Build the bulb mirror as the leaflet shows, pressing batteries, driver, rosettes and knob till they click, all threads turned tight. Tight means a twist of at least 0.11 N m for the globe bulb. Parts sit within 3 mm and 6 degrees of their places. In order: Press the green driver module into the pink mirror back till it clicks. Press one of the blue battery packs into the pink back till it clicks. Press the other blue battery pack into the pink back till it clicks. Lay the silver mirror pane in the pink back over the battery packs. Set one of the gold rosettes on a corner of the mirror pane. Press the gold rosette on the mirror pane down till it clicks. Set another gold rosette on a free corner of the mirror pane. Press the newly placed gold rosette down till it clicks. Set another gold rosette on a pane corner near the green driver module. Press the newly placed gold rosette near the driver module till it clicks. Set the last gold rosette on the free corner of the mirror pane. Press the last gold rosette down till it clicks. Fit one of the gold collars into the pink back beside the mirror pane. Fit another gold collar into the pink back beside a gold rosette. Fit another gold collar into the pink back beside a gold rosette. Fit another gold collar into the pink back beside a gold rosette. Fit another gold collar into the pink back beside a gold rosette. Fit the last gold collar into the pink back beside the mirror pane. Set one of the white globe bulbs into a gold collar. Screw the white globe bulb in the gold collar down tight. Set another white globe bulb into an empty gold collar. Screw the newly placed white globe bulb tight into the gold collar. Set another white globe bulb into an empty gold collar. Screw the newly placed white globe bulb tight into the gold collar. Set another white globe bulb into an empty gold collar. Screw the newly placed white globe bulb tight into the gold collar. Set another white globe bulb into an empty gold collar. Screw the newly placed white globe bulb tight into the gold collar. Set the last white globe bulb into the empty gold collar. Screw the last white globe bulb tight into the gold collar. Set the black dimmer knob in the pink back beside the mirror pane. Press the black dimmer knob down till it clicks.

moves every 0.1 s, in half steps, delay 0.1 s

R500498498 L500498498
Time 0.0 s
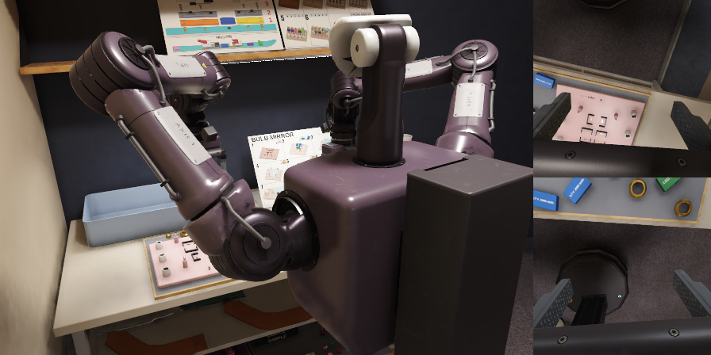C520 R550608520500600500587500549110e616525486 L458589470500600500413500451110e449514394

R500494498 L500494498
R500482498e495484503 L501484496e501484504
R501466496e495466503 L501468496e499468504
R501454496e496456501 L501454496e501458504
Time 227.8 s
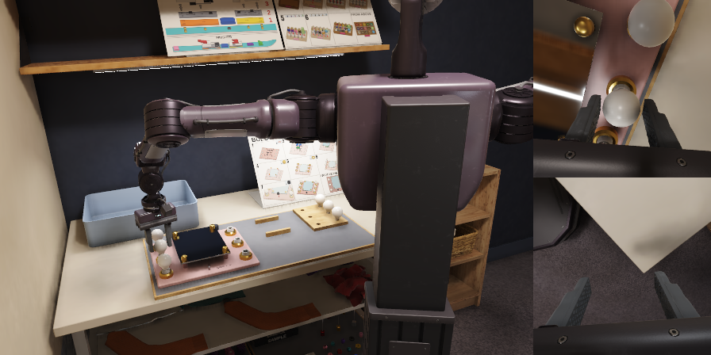C520 R642638566500600500527500596069e689541515 L415654524500600500423500436046e446547468

L502498498
hold
hold
hold
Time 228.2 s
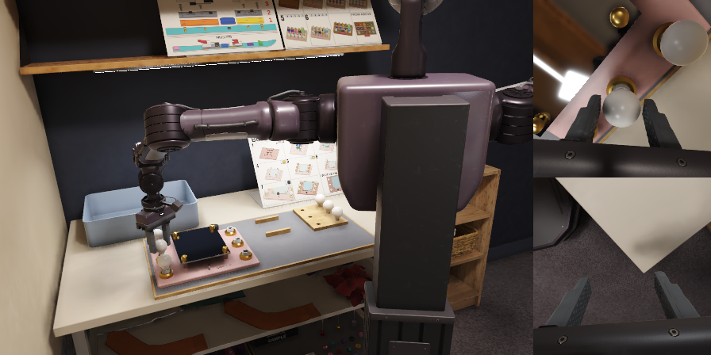C520 R642638566500600500527500596069e689541515 L415654524500600500445500416046e446549467

hold
hold
L502498498
hold
hold
L502498498500500500497
L502498498500500500496
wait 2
L503498497502500500497
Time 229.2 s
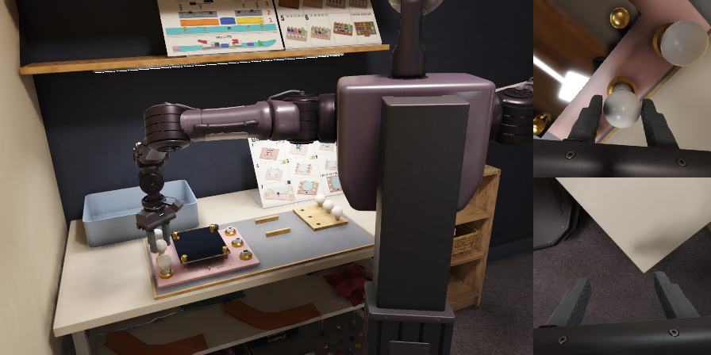C520 R642638566500600500527500596069e689541515 L415654524500600500445500416042e446549467

hold
L503498497500500500497
hold
L503498497500508500500
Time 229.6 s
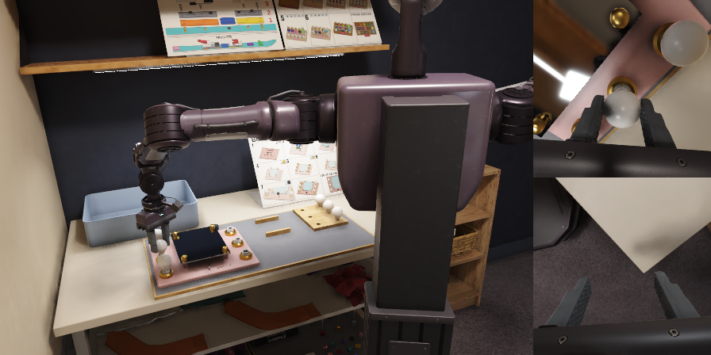C520 R642638566500600500527500596069e689541515 L415654524500600500445500416038e446549466

L503498497500548500500
L503498497500592500500
L503498497500614500500
L503498497498618500500e497486514
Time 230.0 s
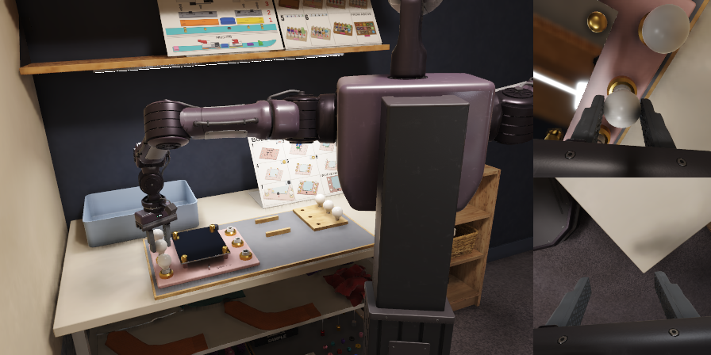C520 R642638566500600500527500596069e689541515 L415654524500600501419500441038e446547467

L503498497500618502500
L501498496500618500500
L501498496500620500500
L501498496500620502500e499490512
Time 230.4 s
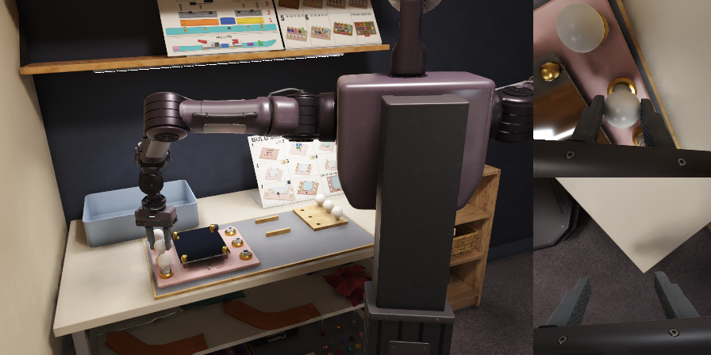C520 R642638566500600500527500596069e689541515 L415654524500600500403500526038e446543470

L500498498500618502500
L500498498500616500500
L500498498500616500500
L500498498500616502500
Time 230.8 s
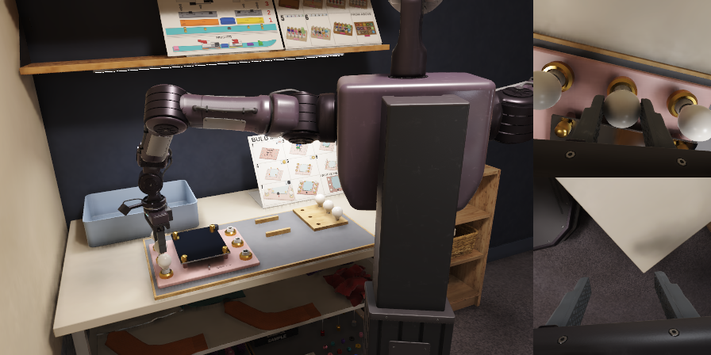C520 R642638566500600500527500596069e689541515 L415654524501600500461500592038e446540472

L500498498500616502500e500492508
L500498498500618500500
L500498498500618500500
L500498498502618500500
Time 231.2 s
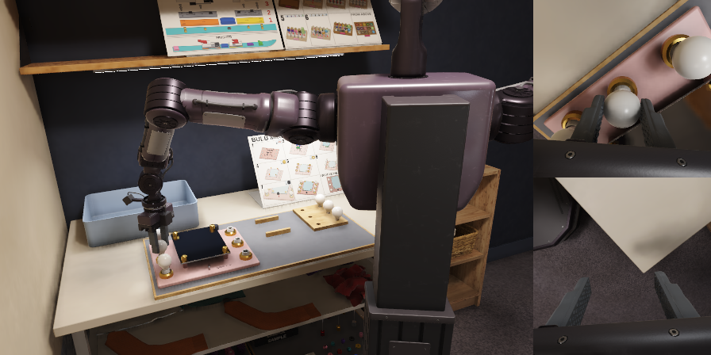C520 R642638566500600500527500596069e689541515 L415654524500600500547500588038e446537474

L500498498502616500500
L502498498500616500500
L502498498500616500500e501492513
L502498498500616500500
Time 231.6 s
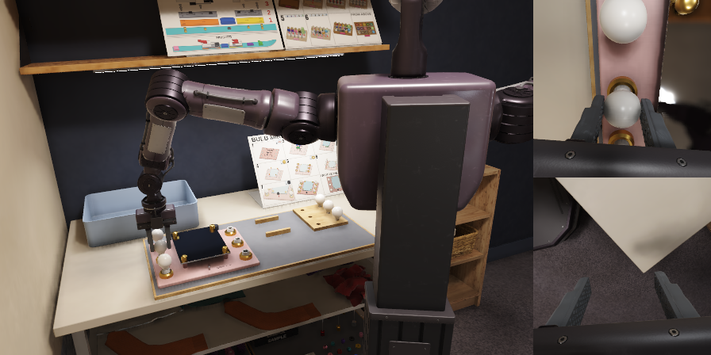C520 R642638566500600500527500596069e689541515 L415654524500600500598500518038e447533478

L502498498500618500500
L502498498500610500508
L502498498500568500500
hold
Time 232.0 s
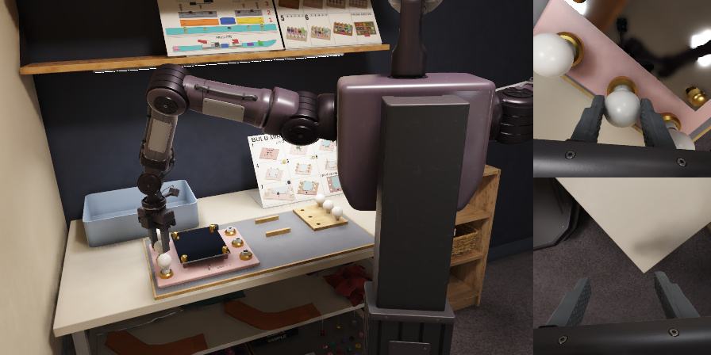C520 R642638566500600500527500596069e689541515 L415654524500600500577500436038e447530481

hold
L503498497502500500500
hold
L500498498500492500500
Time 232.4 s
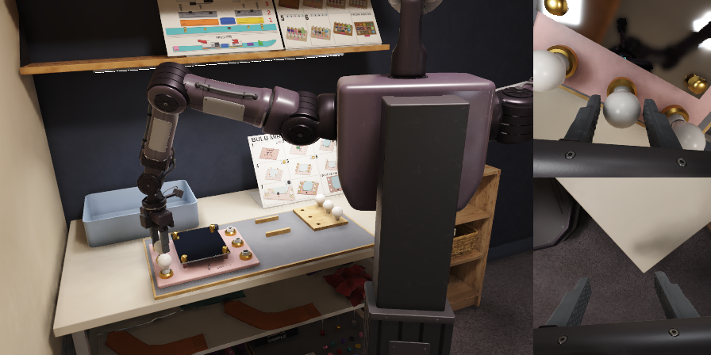C520 R642638566500600500527500596069e689541515 L415655524500600500570500429046e447530481

L500498498500450500500
L500498498500406500500e495520485
L501498496500388500500
L502498498500384500500
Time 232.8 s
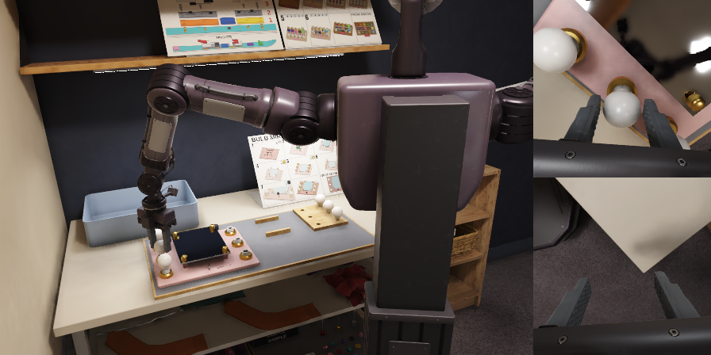C520 R642638566500600500527500596069e689541515 L415654524500600500591500459046e447532479

L501498496500382500500
L502498498500382500500
L502498498500384500500
L502498500500384500500e497522487
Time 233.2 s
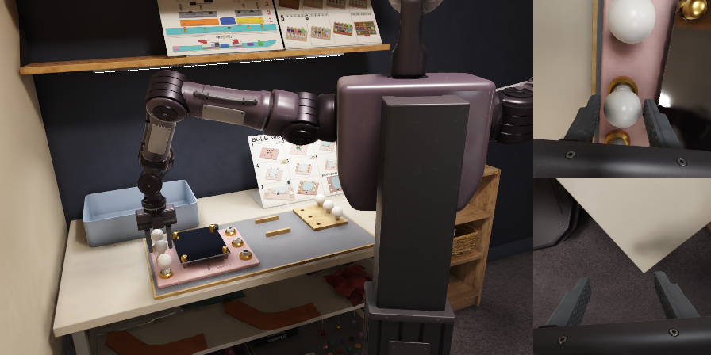C520 R642638566500600500527500596069e689541515 L415654524500600500589500546046e447534477

L501498496500382500500
L500498498500384500500
L501498496500384500500
L502498498500384500500
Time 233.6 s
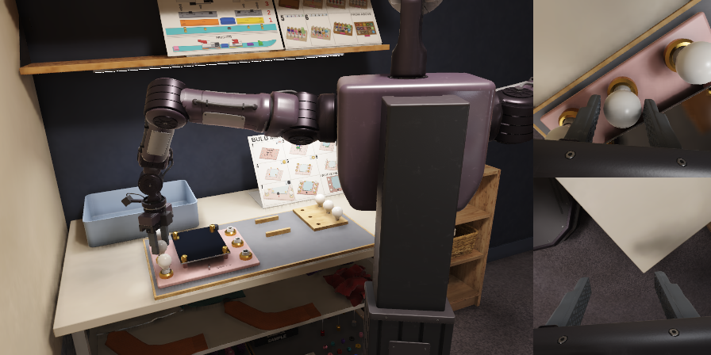C520 R642638566500600500527500596069e689541515 L415654524500600500520500598046e446538474

L502498498500382500500e499520487
L500498498500382500500
L500498498500384500500
L500498498500384500500
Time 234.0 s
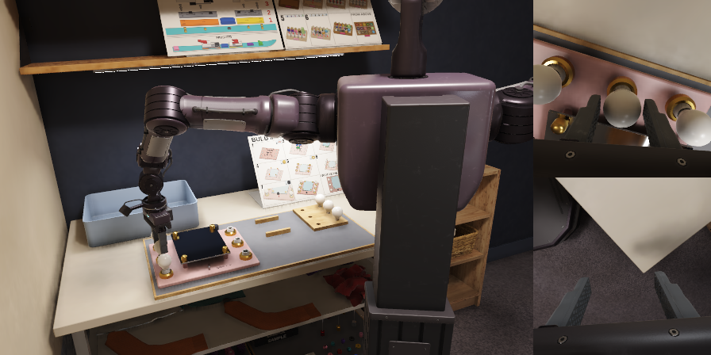C520 R642638566500600500527500596069e689541515 L415655524500600500436500577046e446541471

L502498498500384500500
L502498498500382500500e499522494
L501498496500382500500
L500496498500384500500
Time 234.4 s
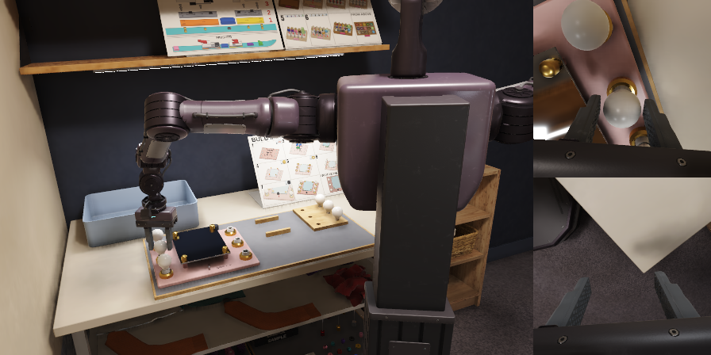C520 R642638566500600500527500596069e689541515 L415655524500600500400500498046e446545469

L500498498500384500500e499520494
L502498498500392500497
L502498498500432500500
L503498497500476500496
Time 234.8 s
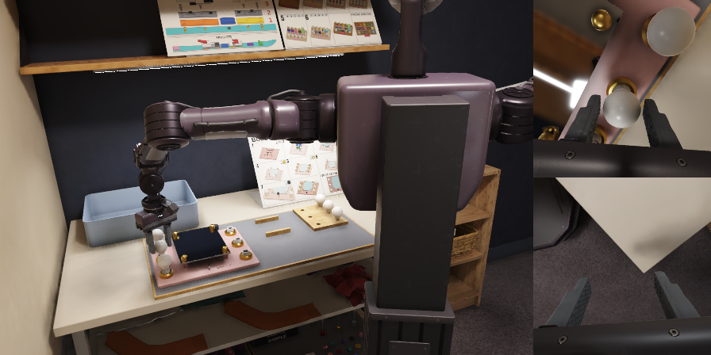C520 R642638566500600500527500596069e689541515 L415654524500600500437500422046e446549467

hold
hold
L502498498500502500497
hold
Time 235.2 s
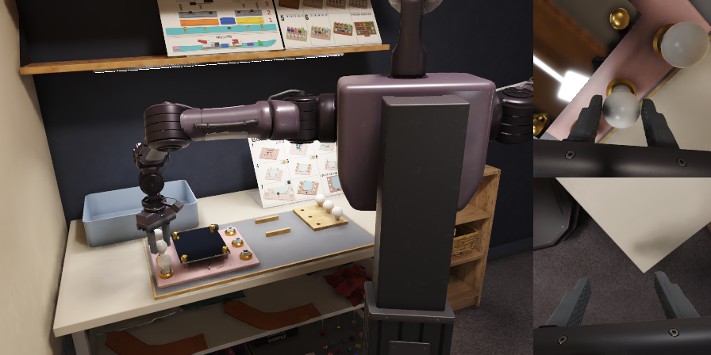C520 R642638566500600500527500596069e689541515 L415654524500600500446500416042e446549467

L500498498502500500497
hold
L500498498500500500500
L500498498500508500500
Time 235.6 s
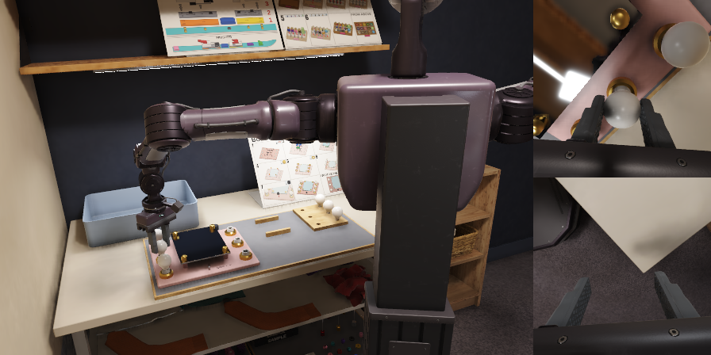C520 R642638566500600500527500596069e689541515 L415654524500600500445500416038e446549467

L500498498500550500500
L500498498500594500500e498492508
L500500498500612500500
L500500498500616500500
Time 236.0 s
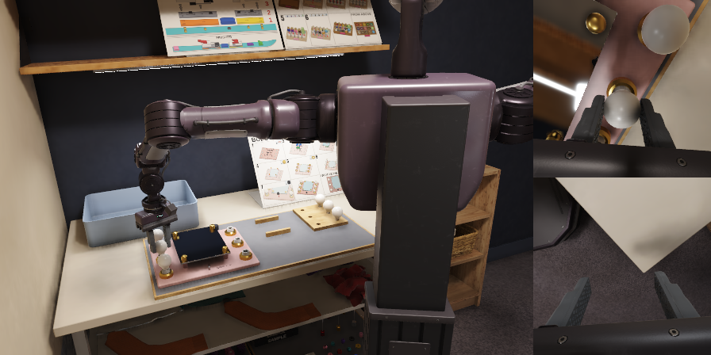C520 R642638566500600500527500596069e689541515 L415655524500600500419500442038e446548468

L502500498500618500500
L502500498500618500500
L502500498500616500500
L502500498500616500500e499488514
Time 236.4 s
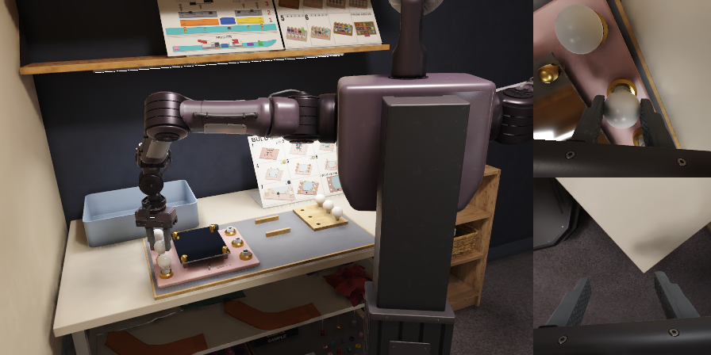C520 R642638566500600500527500596069e689541515 L415655524500600500404500527038e446543470

L502502498500618500500
L502502498500618500500
L502502498500618500500e499492512
L502502498500618500500
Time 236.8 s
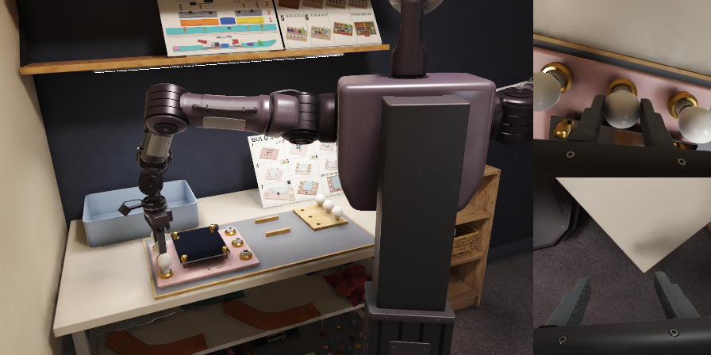C520 R642638566500600500527500596069e689541515 L415655524500600500461500592038e446540473

L503502497500616500500
L503502497500616500500
L503502497500616500500
L503504497500618500500e501492515
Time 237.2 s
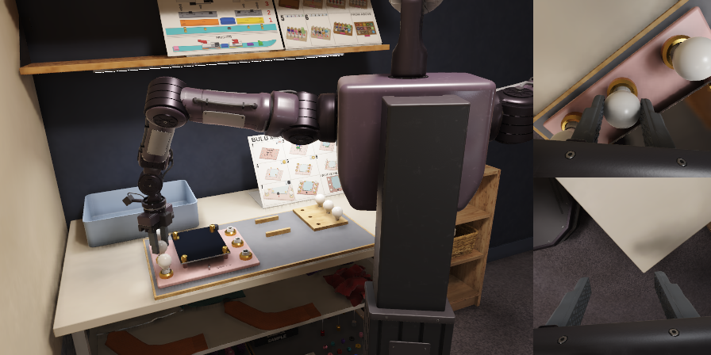C520 R642638566500600500527500596069e689541515 L415655524500600500547500588038e446537475

L503504497500618500500
L503504497500618500500
L503504497500618500500e501490515
L503504497500618500500
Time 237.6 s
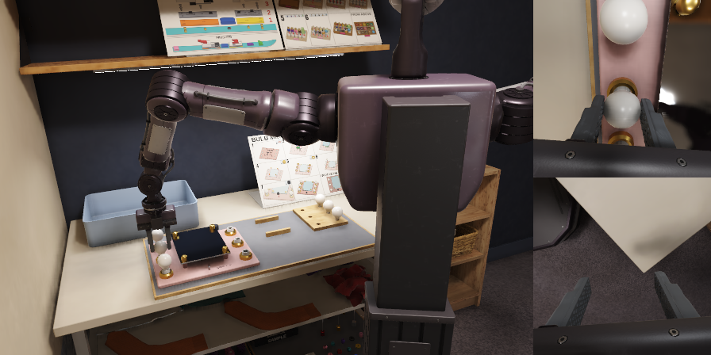C520 R642638566500600500527500596069e689541515 L415655524500600500598500518039e447534478

L503502497500618500500
L502502498500610500500e501494515
L502502498500570500500
hold
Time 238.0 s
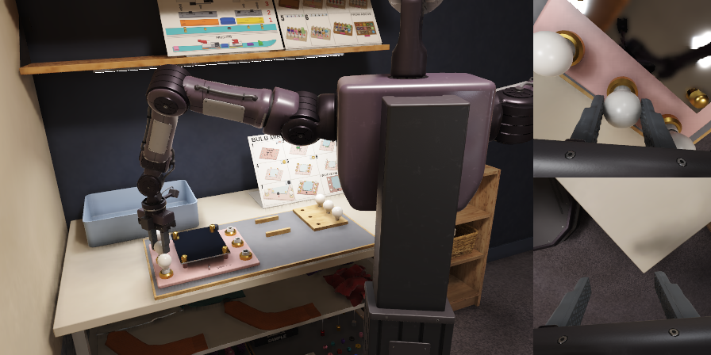C520 R642638566500600500527500596069e689541515 L415656524500600500578500437038e447531481

L502500498500506500500
hold
hold
L502500498500500500508
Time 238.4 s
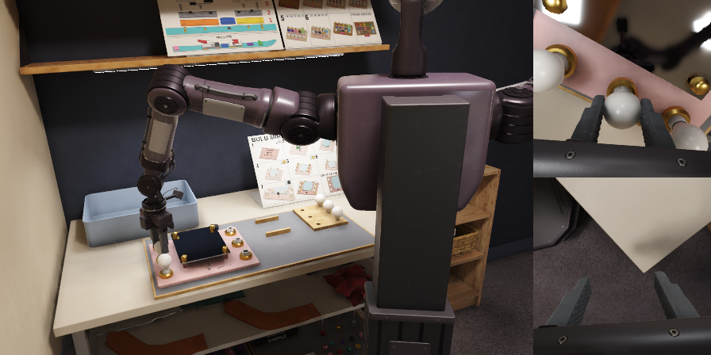C520 R642638566500600500527500596069e689541515 L415656524500600500570500429038e447531481

hold
hold
hold
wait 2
L501494496
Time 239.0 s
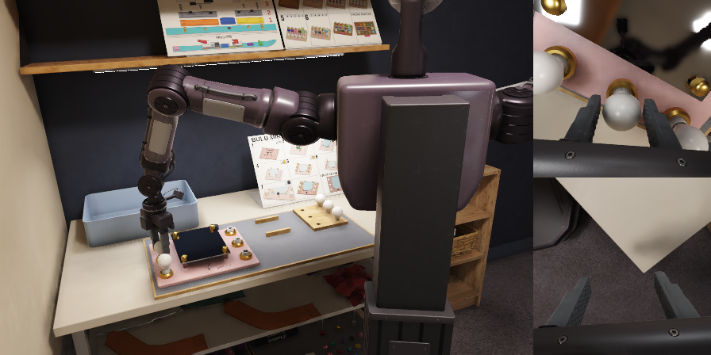C520 R642638566500600500527500596069e689541515 L415656524500600500570500429046e447531482

L501476496
L502452498
L508418502500498500500
L520400511500492500500
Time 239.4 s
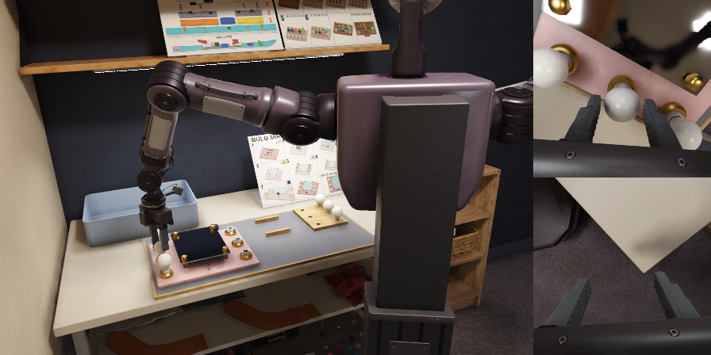C520 R642638566500600500527500596069e689541515 L415651524500600500570500429046e448528480

L554432532500472500500
L588478558500454500500e494516499
L601502571500448500500e483542511
L603508574500446500500
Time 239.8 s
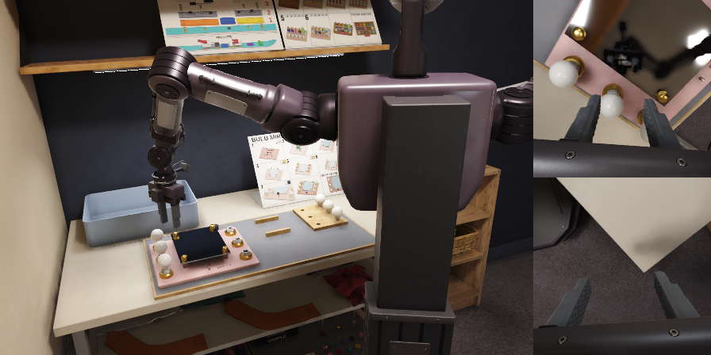C520 R642638565500600500527500596069e689541515 L426637531500600500583500444046e450523475

L604508570500446500500
L606508568500446500500
L606508568500444500500
L606508570500444498500
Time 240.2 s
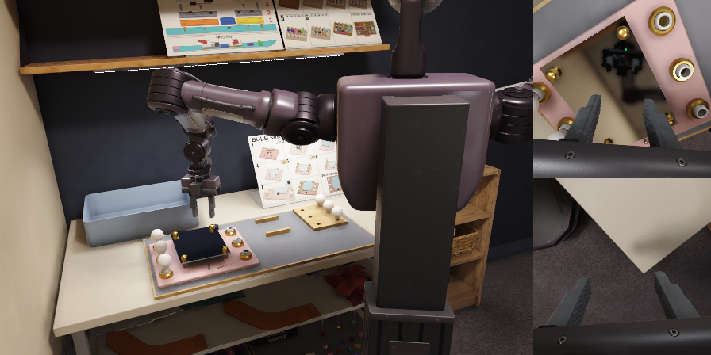C520 R642638566500600500527500596069e689541515 L448639548499600500598500482046e446534483

L604508570502446500500
L600508567502448500500
L582506555500456500500
L563504540500466500500
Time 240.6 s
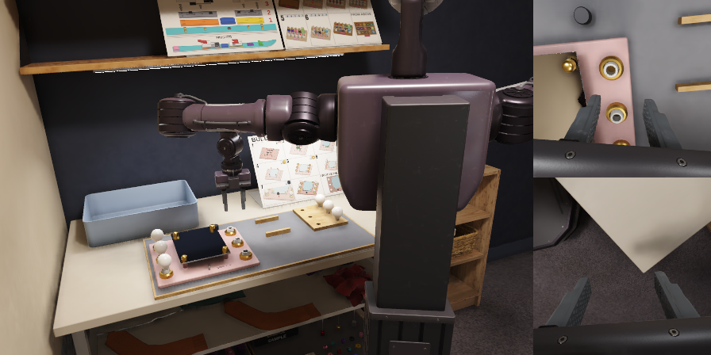C520 R642638566500600500527500596069e689541515 L471641564500600500597500523046e446552498

L554504534500470500500e521534556
L560504536500470500500e524516560
L575504549502462500500e536510579
L591508561500452500500e549514593
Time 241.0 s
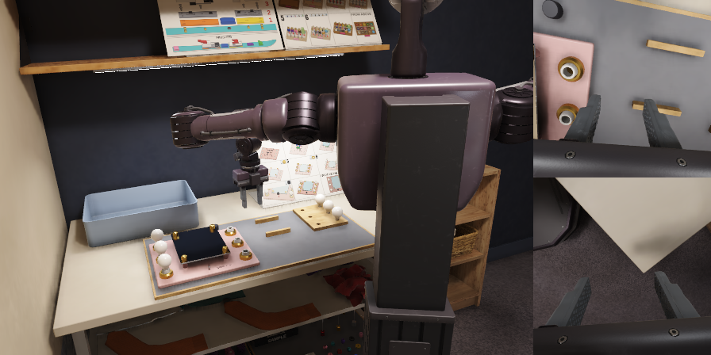C520 R642638566500600500527500596069e689541515 L485642573500600500588500547046e450560510

L602508569500448500500e562510600
L606508570500446500500e574502600
L606506568500446500500e585486598
L604506568502446500500e591472589
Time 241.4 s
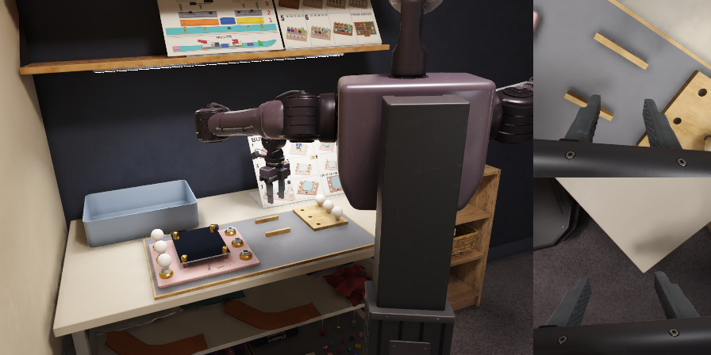C520 R642638566500600500527500596069e689541515 L506645589500600499564500577046e463562531

L602506569502444500500e603470582
L602508567500446500500e619470575
L602508567500448500500e630474563
L595506564502450500500e629486547
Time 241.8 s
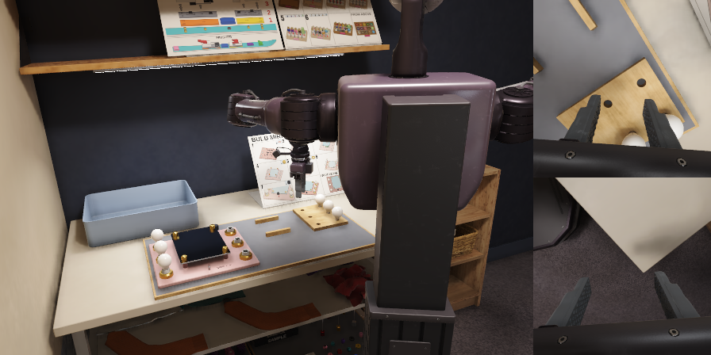C520 R642638566500600500527500596069e689541515 L529647604500600499527501596046e485555550

L573502549502462500500e607504527
L547500529502476498500e571510513
L519504508502488498500
L504500501
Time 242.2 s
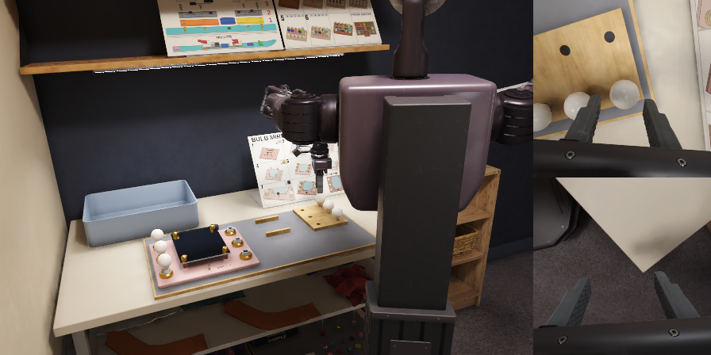C520 R643639566500600500527500596069e689541515 L545648616500600500498500600046e507554557

L497500497500500500500
hold
hold
hold
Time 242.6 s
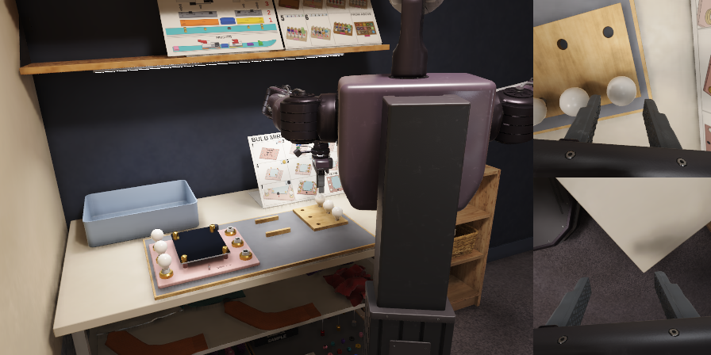C520 R642638566500600500527500596069e689541515 L546648617500600500497500600046e508554557

hold
L497498495
L495500495
hold
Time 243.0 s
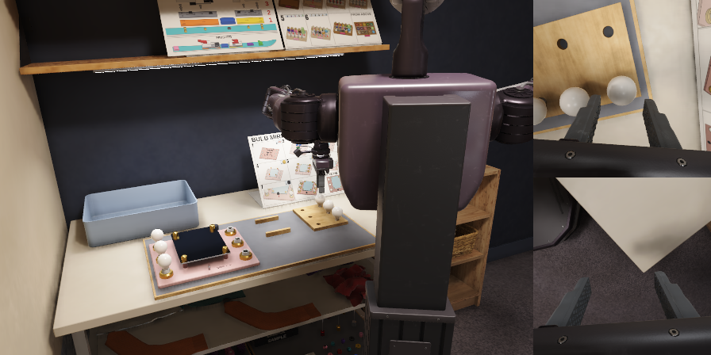C520 R643638566500600500527500596069e689541515 L546648616500600500497500600046e508554557

hold
hold
L499518496
L498540498
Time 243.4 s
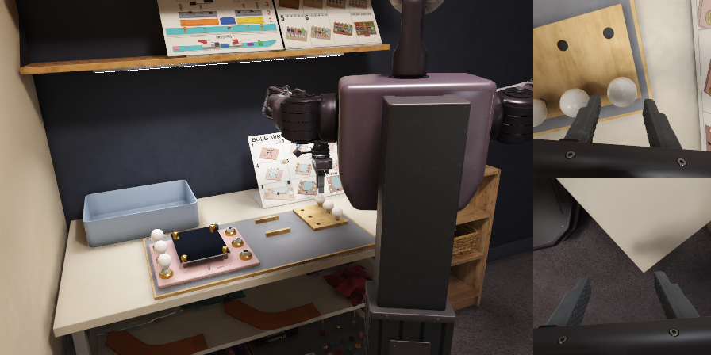C520 R643638566500600500527500596069e689541515 L545649616500600500497500600046e507554557

L498548498
L500542498
L498526498
L499510496500500500497
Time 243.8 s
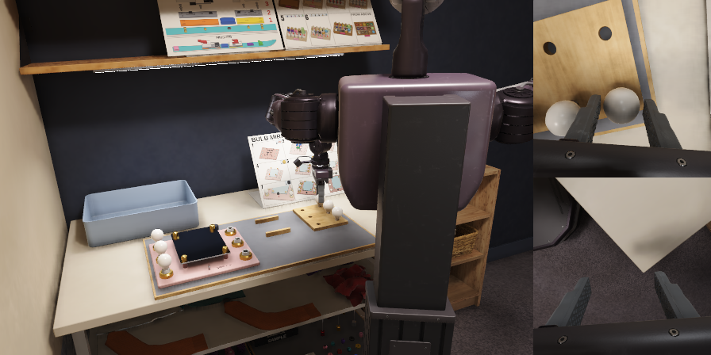C520 R643638566500600500527500596069e689541515 L545659616500600500497500600046e511560557

hold
hold
L498498498500500500497
hold
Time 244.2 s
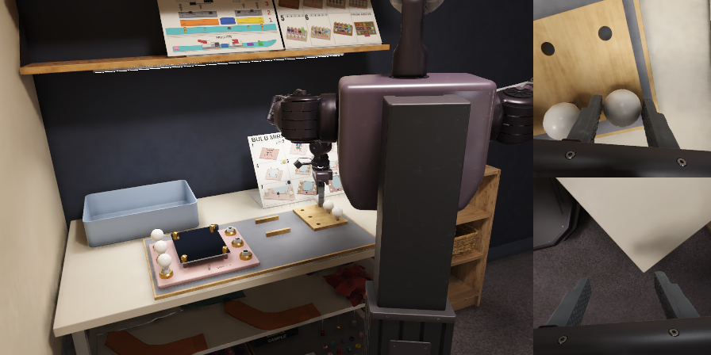C520 R643638566500600500527500596069e689541515 L546660616500600500497500600040e511561557

L499500496500500500497
hold
L497498495500500500497
hold
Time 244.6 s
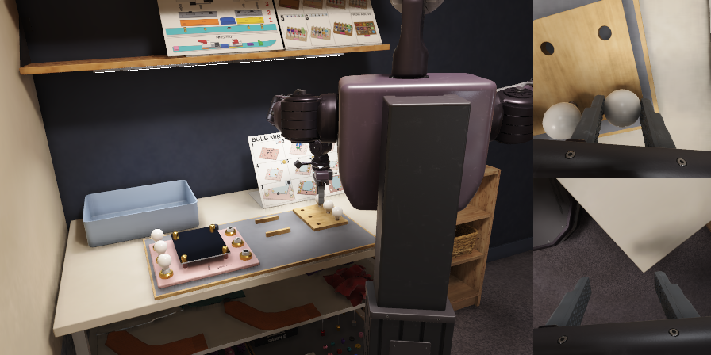C520 R643638566500600500527500596069e689541515 L546660616500600500497500600038e511561557

hold
L498496498
L499480496
L497456493502498500500
L490424488502492500500
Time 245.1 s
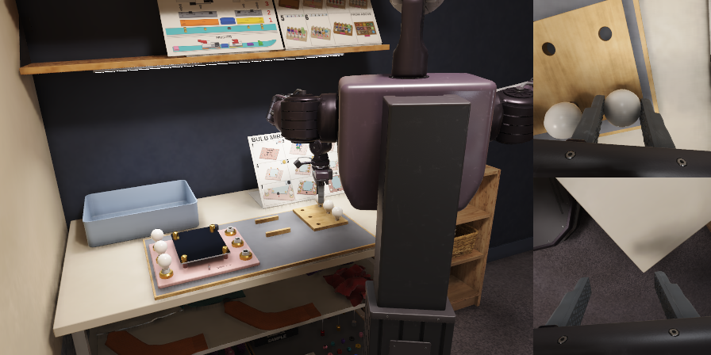C520 R643639566500600500527500596069e689541515 L546658616500600500497500600038e511560557

L481408473500484498500e452440496
Re495496505 L459428446500464498500e426438484
L438464417500444500500e402454469
Re497508503 L427492402498434500500e401480458
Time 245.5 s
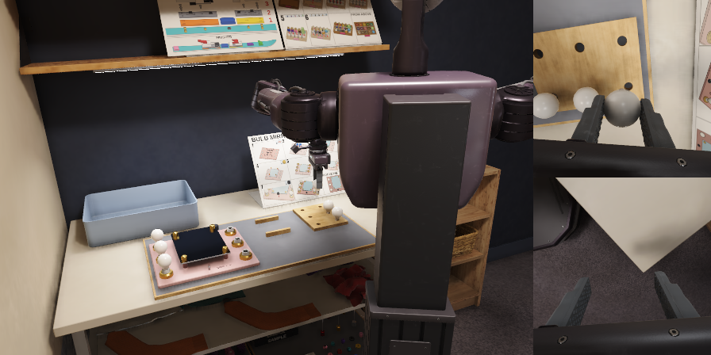C520 R643638566500600500527500596069e689540515 L541642611500600501482499598038e497548555

L425502402498430500500e401496448
L426510400498430500500e406512441
L429504403498430500500e412512434
L430506401498432500500e418512427
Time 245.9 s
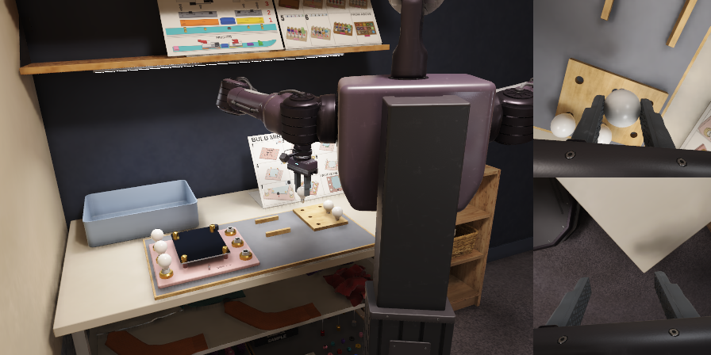C520 R642638566500600500527500596069e689541515 L525641589500600501435499576038e474546542

L429506403500432500500
L427506402500430500500
L428506400498432500500
L429506403498432500500
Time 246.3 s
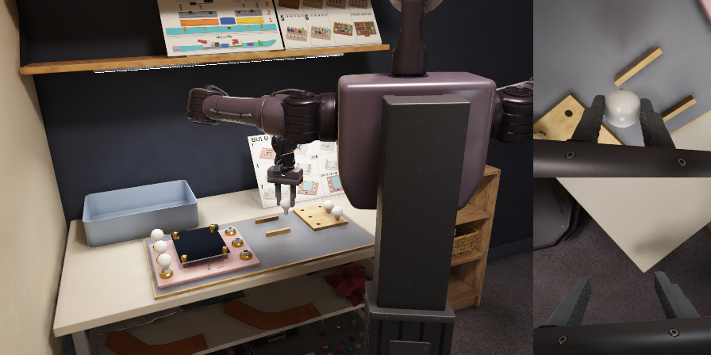C520 R642638566500600500527500596069e689541515 L509643568500600501405500533038e456549523

L431506403500432500500
L429506403500432500500
L429504403500432500500
L431504405498434500500e493508363
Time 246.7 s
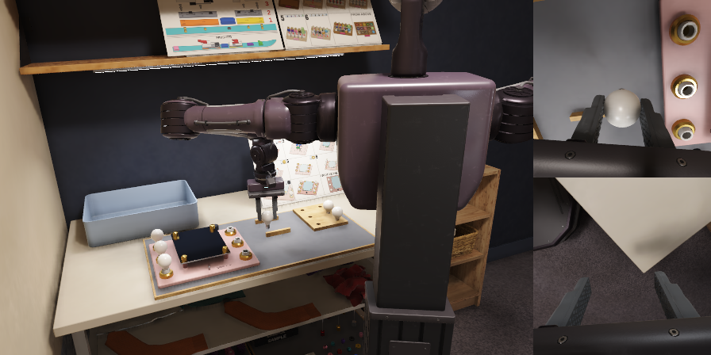C520 R642638566500600500527500596069e689541515 L493644546500600501402500480038e445552495

L437504413498438500500e504498376
L452504436500454502500e510490414
L470502459500472502500
L488500481500486500500
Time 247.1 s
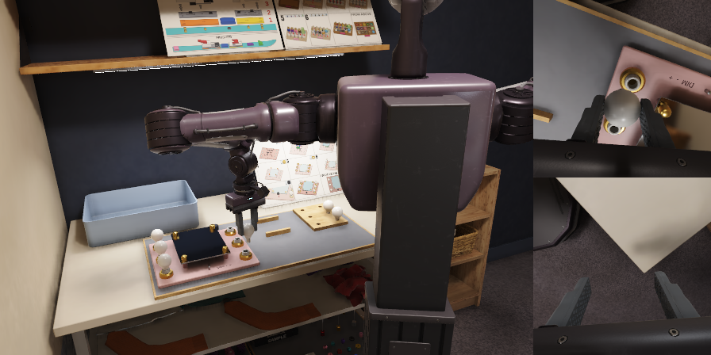C520 R642638565500600500527500596069e689541515 L480645528500600500420500440038e446551467

hold
hold
hold
hold
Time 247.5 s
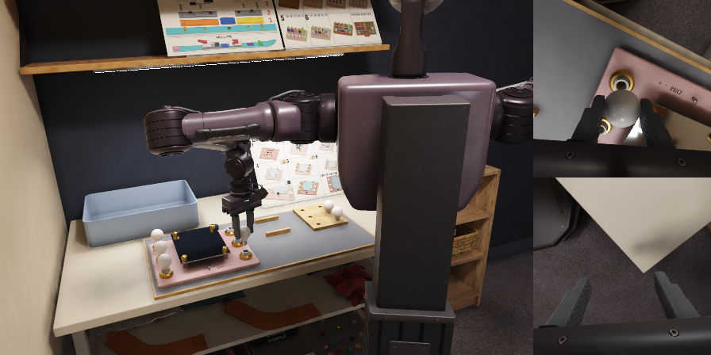C520 R642638566500600500527500596069e689541516 L478646526500600500424500435038e447551464

hold
L502498498
hold
L502498498
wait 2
